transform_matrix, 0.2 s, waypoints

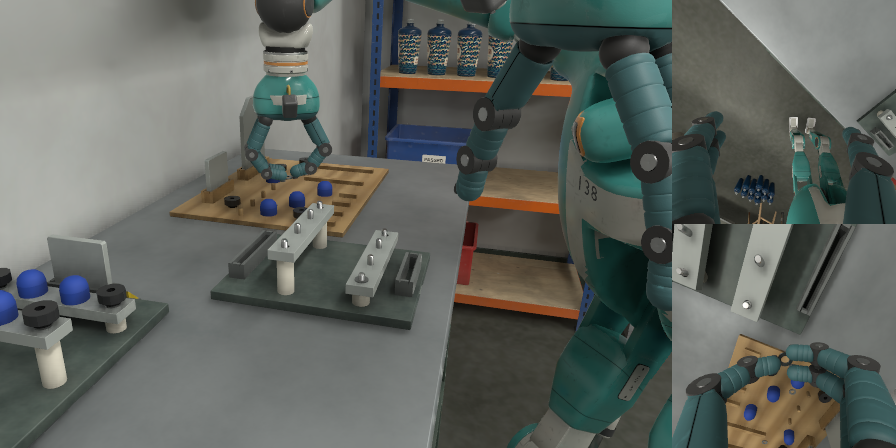R 471 -289 949, -1 -1 -100, 97 -24 0, 5, tips 0 -12 129, 12 10 131, -12 10 131. L 508 232 1077, 0 0 -100, 0 -100 0, 126, tips 0 75 145, 12 -74 147, -12 -74 147. Base. Camera 736 435 1180, -40 -84 -36, -91 42 2
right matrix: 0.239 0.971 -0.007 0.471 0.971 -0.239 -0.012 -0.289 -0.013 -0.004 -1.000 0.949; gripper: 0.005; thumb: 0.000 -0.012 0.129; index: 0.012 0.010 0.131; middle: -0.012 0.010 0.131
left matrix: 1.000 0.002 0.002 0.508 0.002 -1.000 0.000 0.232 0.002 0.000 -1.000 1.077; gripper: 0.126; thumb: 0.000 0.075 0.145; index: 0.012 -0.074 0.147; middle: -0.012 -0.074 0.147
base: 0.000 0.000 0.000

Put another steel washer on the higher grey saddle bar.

right matrix: 0.411 0.912 -0.010 0.495 0.912 -0.411 -0.011 -0.234 -0.014 -0.005 -1.000 0.947; gripper: 0.000; thumb: 0.000 -0.008 0.127; index: 0.012 0.007 0.129; middle: -0.012 0.007 0.129
left matrix: 1.000 0.002 0.000 0.508 0.002 -1.000 -0.001 0.232 0.000 0.001 -1.000 1.076
